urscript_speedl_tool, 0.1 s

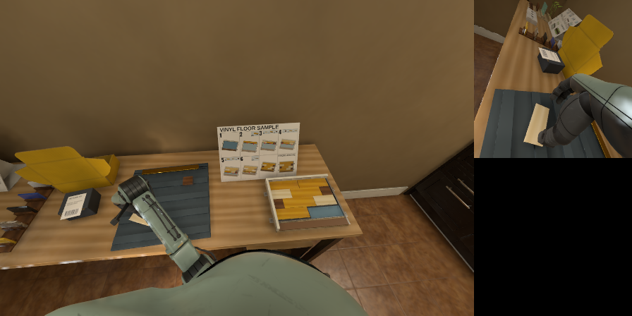R -442 719 335, 1 100 -1, -89 2 45, 78, tips 20 7 149, 31 104 150, 8 105 150, -13 48 80. Base. Head 23 49. Camera 1683, 0 75 66, 100 0 0

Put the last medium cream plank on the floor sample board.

speedl(in_tool([0.003, 0.001, 0.010, 0.01, 0.00, -0.76]), a=5)
rq_move(81)
set_thumb([0.000, 0.000, 0.000])
set_index([0.000, 0.000, 0.000])
set_middle([0.000, 0.000, 0.000])
set_ring([0.000, 0.000, 0.000])
set_base([0.000, 0.000, 0.00])
set_head([0.00, 0.00])
